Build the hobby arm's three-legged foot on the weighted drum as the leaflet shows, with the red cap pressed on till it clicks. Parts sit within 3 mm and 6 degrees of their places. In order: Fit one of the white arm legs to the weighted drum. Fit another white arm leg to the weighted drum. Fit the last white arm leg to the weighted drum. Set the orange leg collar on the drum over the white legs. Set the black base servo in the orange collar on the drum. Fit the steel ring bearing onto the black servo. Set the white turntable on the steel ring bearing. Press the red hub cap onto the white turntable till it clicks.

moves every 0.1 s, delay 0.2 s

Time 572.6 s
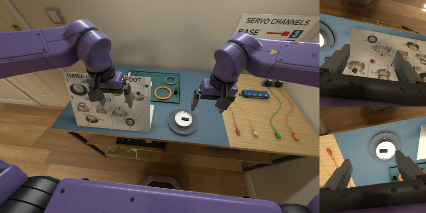C554 R542589313501600500400500507094e607522261 L458584315500600500400500508094e388526269 E505554

hold
R500497500 L500497500
R500490500e500491500 L500490500e500491500
R500481500e500482500 L500481500e500482500
R500472500e500474500 L500472500e500473499
R500467499e500470499 L500467499e500470499
R500467499e499469499 L500467499e500469499
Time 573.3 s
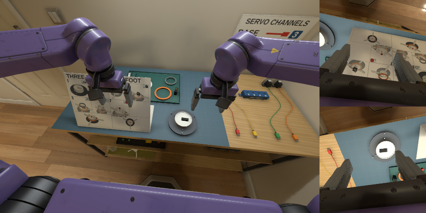C554 R542588313500600500400500507094e607521261 L458583315500600500400500507094e388525269 E505554

R500471500e500470500 L500470500e500470500
R500479500e500474502 L500479500e500475501
hold
hold
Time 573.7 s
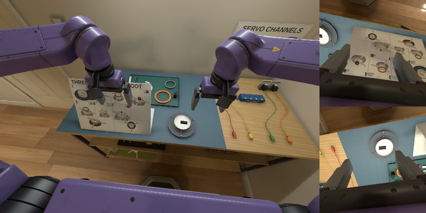C554 R542588313500600500400500507094e607521261 L458582315500600500400500507094e388525269 E505554

hold
hold
L500499500
B500500505
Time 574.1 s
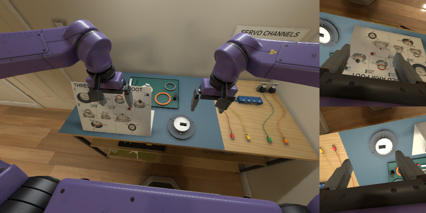C554 R542589313501600500400501507094e607522261 L458584315500600500400500508094e388526269 E505554

B500500515
B500500529
B500500541
R498500500 L498500500 B500500551
R498500500 L498500499 B500500560
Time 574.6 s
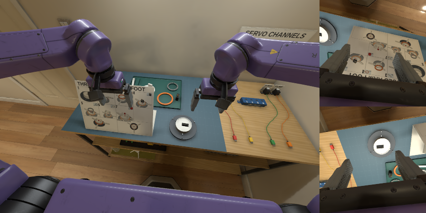C554 R542589313500600500400500507094e606522263 L458584315500600500400500508094e386526267 E505554

B500500569
R499500500 L499500499 B500500575
B500500579
B500500581
